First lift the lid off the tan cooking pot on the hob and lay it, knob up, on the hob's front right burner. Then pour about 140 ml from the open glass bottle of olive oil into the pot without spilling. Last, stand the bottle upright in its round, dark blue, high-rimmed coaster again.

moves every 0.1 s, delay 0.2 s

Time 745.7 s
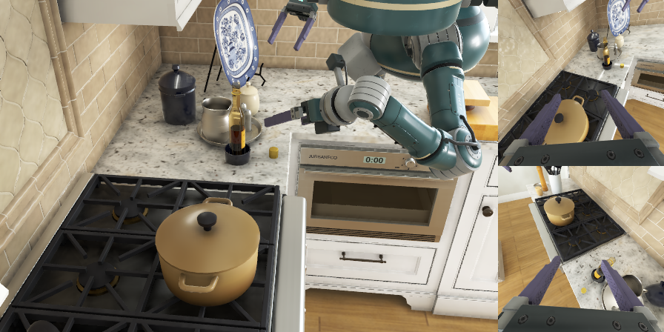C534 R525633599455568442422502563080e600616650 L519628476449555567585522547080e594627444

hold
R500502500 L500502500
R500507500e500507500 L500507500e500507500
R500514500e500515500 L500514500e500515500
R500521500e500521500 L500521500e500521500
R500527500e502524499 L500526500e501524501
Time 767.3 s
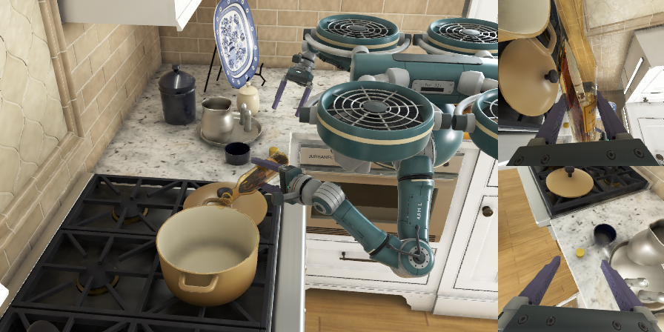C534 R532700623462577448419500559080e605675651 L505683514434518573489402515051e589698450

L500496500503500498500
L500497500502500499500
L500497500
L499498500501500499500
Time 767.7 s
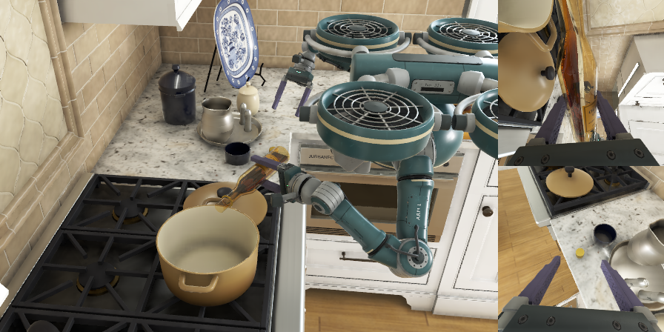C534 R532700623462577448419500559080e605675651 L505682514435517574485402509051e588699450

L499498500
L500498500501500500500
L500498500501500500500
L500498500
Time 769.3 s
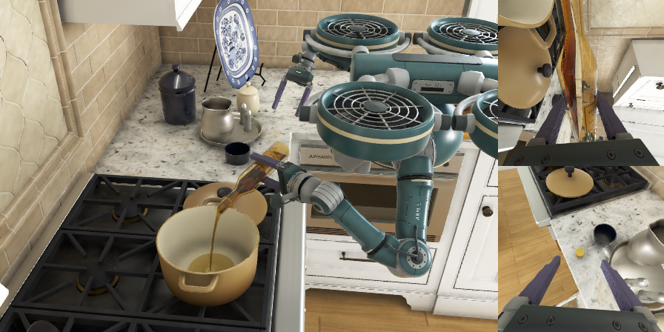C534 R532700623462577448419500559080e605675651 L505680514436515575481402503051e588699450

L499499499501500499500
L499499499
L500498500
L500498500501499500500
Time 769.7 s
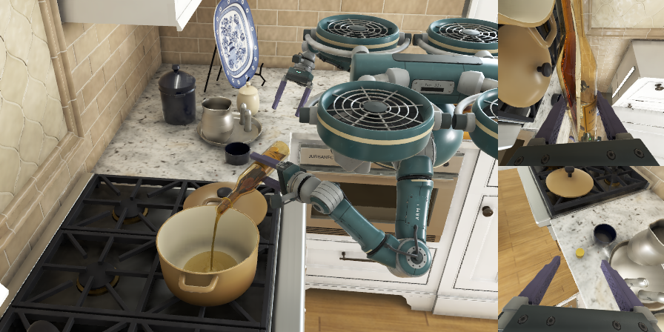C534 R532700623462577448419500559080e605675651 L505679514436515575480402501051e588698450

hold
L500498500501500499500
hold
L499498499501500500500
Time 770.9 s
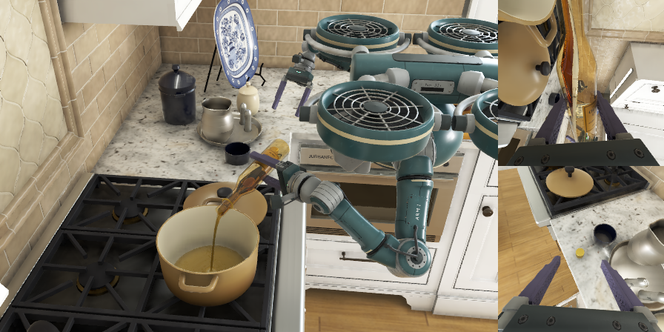C534 R532700623462577448419500559080e605675651 L505679514436513575478402498051e588699451

hold
hold
hold
hold
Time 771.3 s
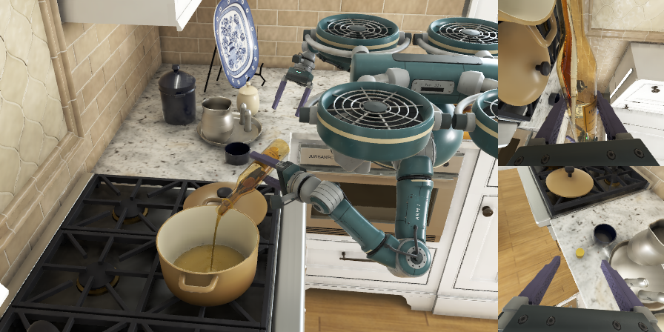C534 R532700623462577448419500559080e605675651 L505679514436513575478402498051e588699451

hold
hold
L500501499497500502500
L499504499494500504500
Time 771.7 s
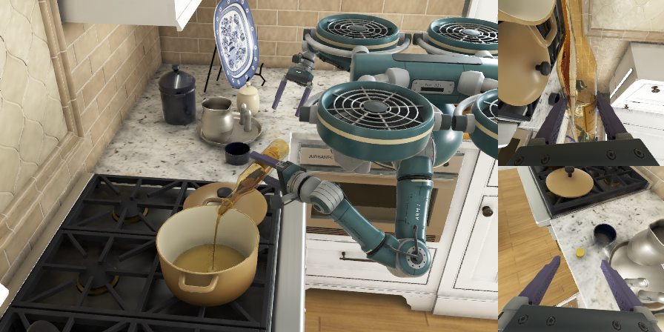C534 R532700623462577448419500559080e605675651 L505679514436513575478402498051e588699451

L499508499490500507500
L499510499487500509500
L499511499485500510500
L499511498483500511500
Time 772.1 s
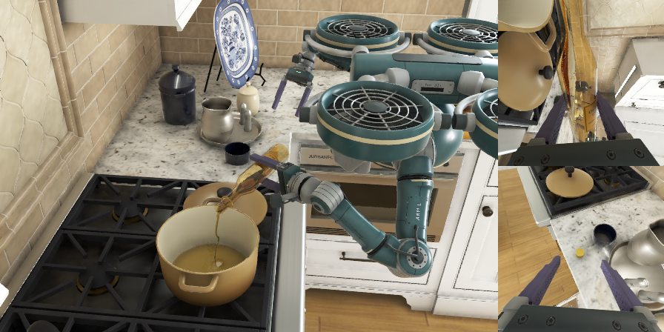C534 R532700623462577448419500559080e605675651 L504682514434517573486402511051e588698450

L498510497483500511500
L498508496483500511500
L497506496484501511500
L496504497484501511500
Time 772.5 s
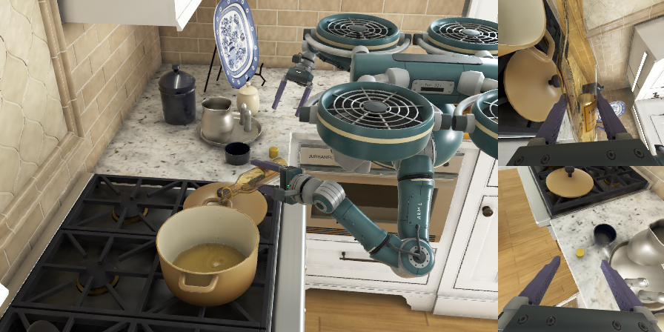C534 R532700623462577448419500559080e605675651 L504686513431523568502406534051e589697449

L495503503485501512500
L494502512485503512500
L493501526486505513500
L492500538487507513500
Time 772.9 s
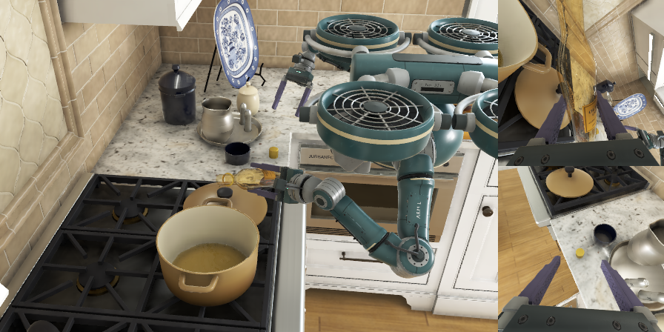C534 R532700623462577448419500559080e605675651 L502688513428526565515415551051e588696448

L493500549490509513500
L493500555491510513500
L493500558491510513500
L493499559491510513500
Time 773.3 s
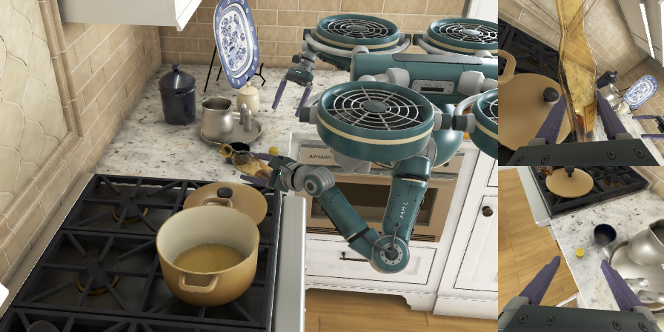C534 R532700623462577448419500559080e605675651 L499688530430524567536430562051e578699454

L493499558491510512500
L493499558491511512500e470499536
L493500558491511512500e472494535
L493500558491510512500e474492536
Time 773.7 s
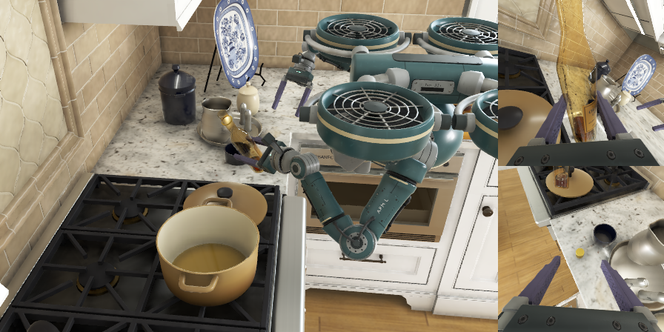C534 R532700623462577448419500559080e605675651 L495688556437522574558450564051e562704474

L494500558491510512500
L494500557491510513500
L493500557491511513500
L493500557491510512500
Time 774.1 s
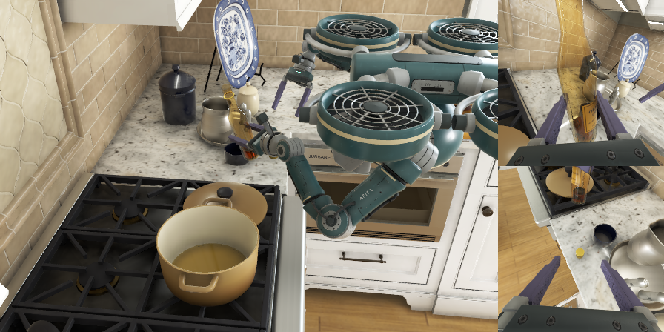C534 R532700623462577448419500559080e605675651 L493689577443522579572467561051e554701485

L493500558491510512500
L494502556491510512500
L494510545493508510500
L496518531495506506500
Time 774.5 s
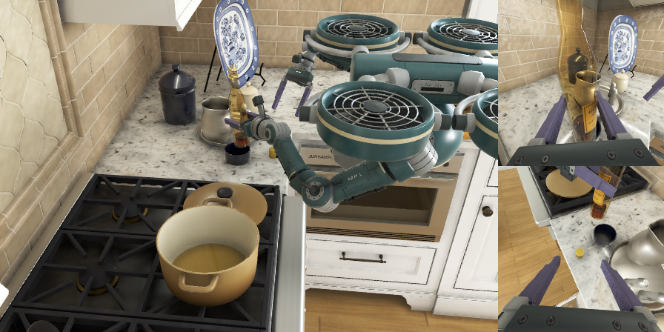C534 R532700623462577448419500559080e605675651 L490689603452523585586492551051e545689505

L498521516498503503500
L499517505
L500511501
hold
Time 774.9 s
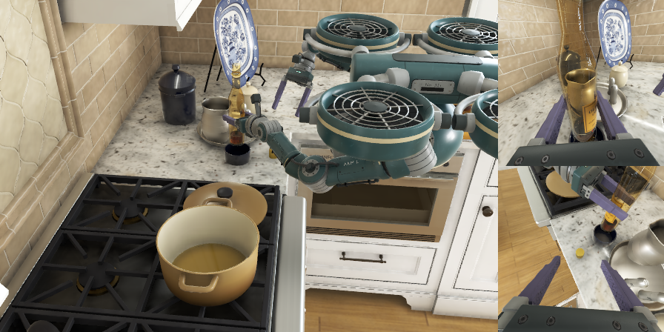C534 R532700623462577448419500559080e605675651 L489696611455524586589501546051e545685512

hold
hold
hold
hold
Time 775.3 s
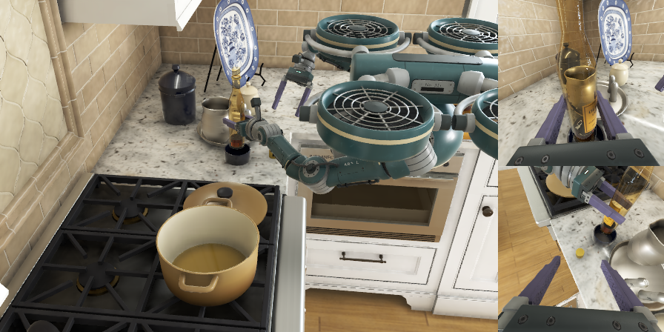C534 R532700623462577448419500559080e605675651 L489698612455524586589500547051e545686513

hold
hold
L499499500
L499502500
